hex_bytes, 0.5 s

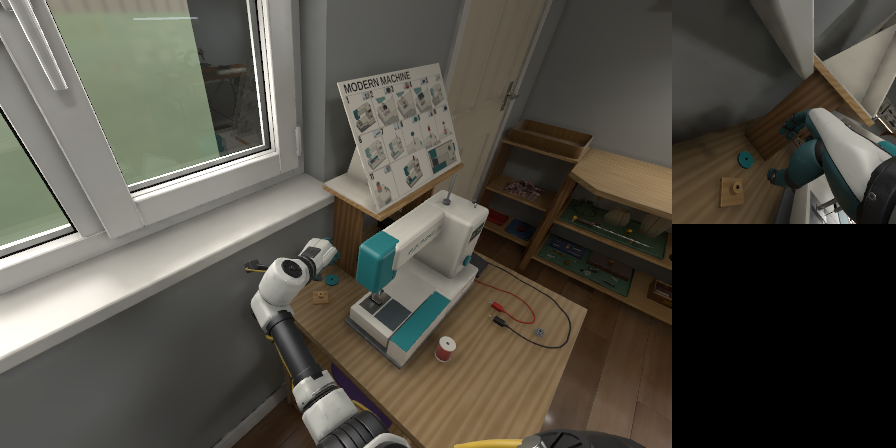R -12 568 566, 30 87 39, 28 -47 84, 56, tips 15 11 125, 24 83 126, 6 82 125, -10 40 66, -21 39 59. Base. Head -33 34. Camera 1415, 2 61 79, 100 -4 0

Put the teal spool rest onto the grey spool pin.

8B77D4AECAB083F9BF69E800800800800800800800800800800800800800800800800800800800800
